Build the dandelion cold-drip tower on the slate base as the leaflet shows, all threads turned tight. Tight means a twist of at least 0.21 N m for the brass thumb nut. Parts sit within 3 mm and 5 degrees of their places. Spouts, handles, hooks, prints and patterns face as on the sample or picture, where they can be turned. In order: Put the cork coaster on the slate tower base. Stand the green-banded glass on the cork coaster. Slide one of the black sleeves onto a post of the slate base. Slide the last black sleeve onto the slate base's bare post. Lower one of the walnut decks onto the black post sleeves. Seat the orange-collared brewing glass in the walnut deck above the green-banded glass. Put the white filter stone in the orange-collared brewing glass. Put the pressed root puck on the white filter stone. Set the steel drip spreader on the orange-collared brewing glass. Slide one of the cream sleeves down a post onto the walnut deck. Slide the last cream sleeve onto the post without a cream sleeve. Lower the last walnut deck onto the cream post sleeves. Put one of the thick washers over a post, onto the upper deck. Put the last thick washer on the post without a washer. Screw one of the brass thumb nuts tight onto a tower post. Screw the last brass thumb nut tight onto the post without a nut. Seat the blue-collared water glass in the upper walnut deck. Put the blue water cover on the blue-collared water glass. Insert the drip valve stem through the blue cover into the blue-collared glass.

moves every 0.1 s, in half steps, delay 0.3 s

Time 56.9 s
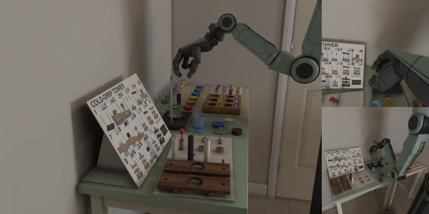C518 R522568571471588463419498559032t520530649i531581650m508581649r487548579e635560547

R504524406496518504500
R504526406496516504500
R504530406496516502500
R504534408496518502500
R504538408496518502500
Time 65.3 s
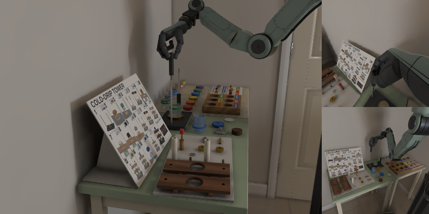C518 R510551587502585448401496490012t520541648i530571649m508572649r487552567e601541577

R500510500
R502510500
R502510500
R500506500
hold
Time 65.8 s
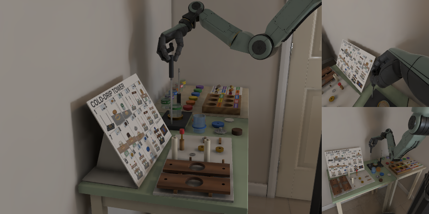C518 R509554587502585448401496490012t520541648i530571649m508572649r487552567e602542577

R500500500
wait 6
R500504500
R500508500
R500512500
R500512500
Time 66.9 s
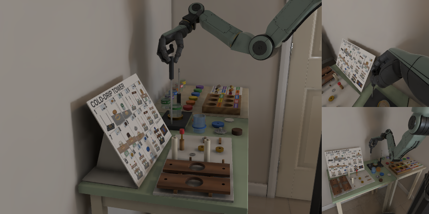C518 R510555587502585448401496490012t520541648i530571649m508572649r487552567e602542576

R500508500
hold
hold
R500522500
R502546500
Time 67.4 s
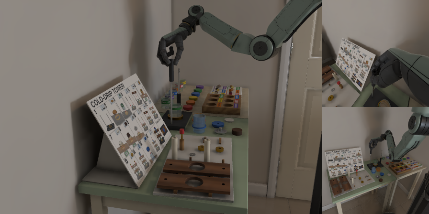C518 R509558587502585448401496490012t520541648i530571649m508572649r487552567e603543576

R502562500
R500570500
R500576500
R502576500
R502574498
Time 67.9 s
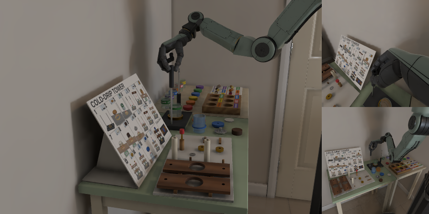C518 R510566587502585448401496490012t519541648i530571649m508572649r487552567e605544575

R502574500
R500574500
R500574500
R502572500
R502564500
